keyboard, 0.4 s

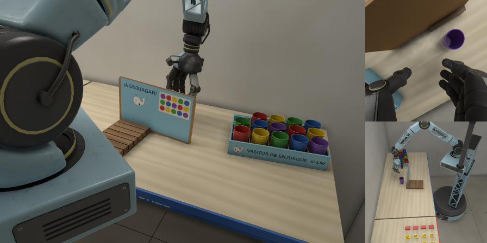R 25 444 1018, -11 99 -6, -53 -1 85, 71, tips 0 -48 176, 30 47 178, 0 46 178, -30 47 178. Base. Camera 584, 3 49 87, 100 -5 0

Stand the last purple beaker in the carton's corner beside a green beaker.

> a83 f2 w14 k2 j2 z4 thumb 0 -1 0 index 0 2 0 middle 0 1 0 ring 0 1 0
